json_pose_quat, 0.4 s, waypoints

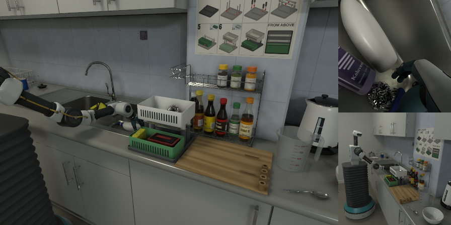R 646 -426 734, 0 -30 -95, 100 4 -1, 68, tips 15 5 124, 24 88 125, 6 89 125, -10 41 66, -21 39 59. Base. Camera -429 -1067 1376, 86 35 -38, 37 -93 -1
{"arm": {"position": [0.646, -0.426, 0.734], "rotation": [0.105, 0.684, 0.713, -0.108], "gripper": 0.068, "thumb": [0.015, 0.005, 0.124], "index": [0.024, 0.088, 0.125], "middle": [0.006, 0.089, 0.125], "ring": [-0.010, 0.041, 0.066], "little": [-0.021, 0.039, 0.059]}, "base": [0.000, 0.000, 0.000]}

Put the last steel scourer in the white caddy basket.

{"arm": {"position": [0.648, -0.427, 0.700], "rotation": [0.109, 0.709, 0.687, -0.120], "thumb": [0.015, 0.006, 0.124], "index": [0.024, 0.089, 0.125], "ring": [-0.010, 0.041, 0.065]}}
